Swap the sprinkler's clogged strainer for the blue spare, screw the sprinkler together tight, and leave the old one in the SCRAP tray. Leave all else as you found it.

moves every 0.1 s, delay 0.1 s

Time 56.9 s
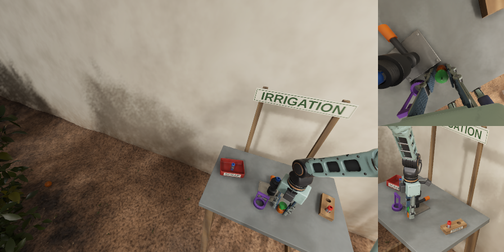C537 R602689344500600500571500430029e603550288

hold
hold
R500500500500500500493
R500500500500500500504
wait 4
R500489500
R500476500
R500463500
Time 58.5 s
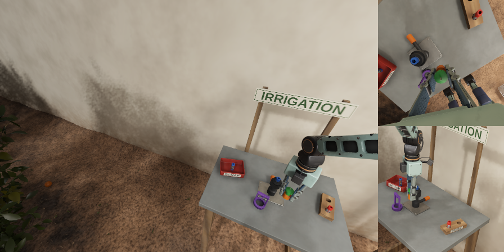C537 R602659348500600500571500430028e598536278

R496471532
R496483536
R497497531
R499506522
R500513511
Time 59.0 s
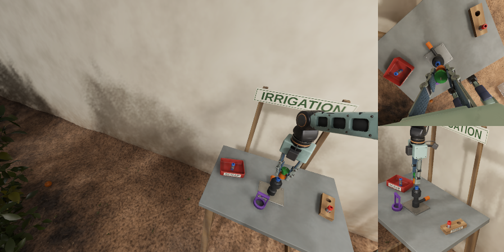C537 R600652364500600499571500430028e596540286

R500515505
R500510501
hold
R500500500
R500500500
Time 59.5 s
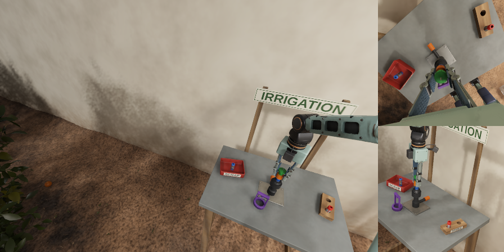C537 R600656365500600500571500430028e597542288

hold
hold
hold
R500505500
R501509500
R501512500
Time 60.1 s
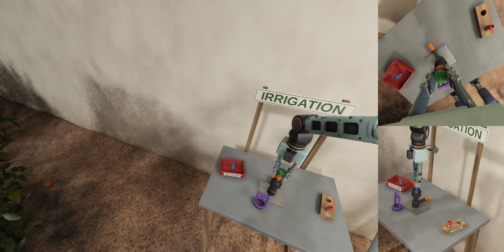C537 R600658365500600500571500430028e597543289

R500511500
R499509500
R500507500
R500504500
hold
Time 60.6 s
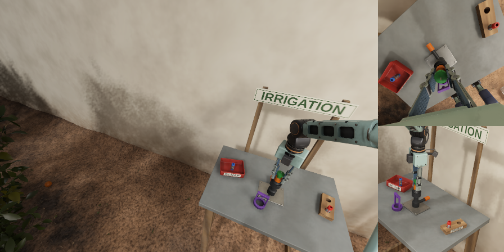C537 R600661365500600500571500430028e598545290

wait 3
R500502500
R500501500500501500515
R500500500
hold
hold
R500498500
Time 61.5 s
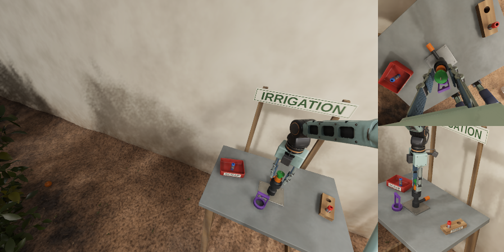C537 R600661365500600500571500429044e597545290

R500488500
R500476500
R500464499
R499460499500499500504
R494468496500498500500
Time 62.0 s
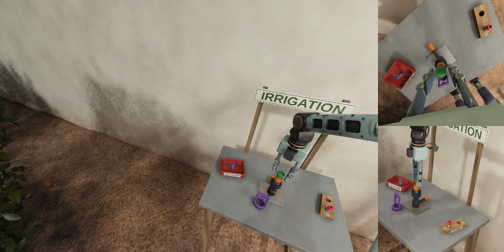C537 R600650365500600500571500430044e595538285

R487480491500497500514
R477493483500494500500
R468504477499491500514
R467518476499491500500
R470529479500492501506e500499498
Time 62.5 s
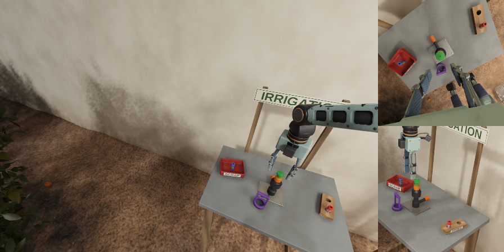C537 R589644357501600500578500438067e590530280

R479537485500494501500
R488540490500496501500
R494533496
R498522499
R499510500
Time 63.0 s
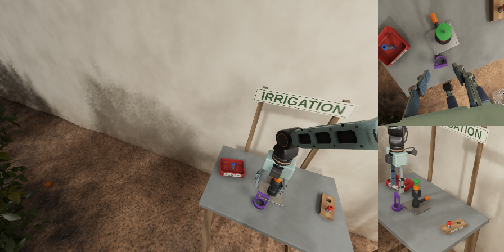C537 R580662350500600500583501444070e592535284

R500503500
hold
hold
hold
R500507500
R501516500
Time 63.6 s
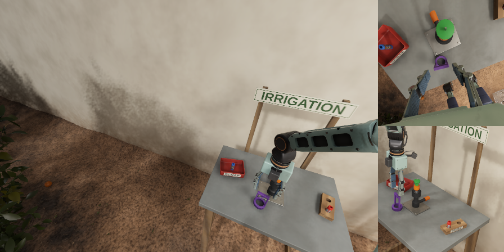C537 R580665351499600500583501444070e593536285

R501521500
R501521501
R500518500500501499500
R500513500
R499506500500500500500
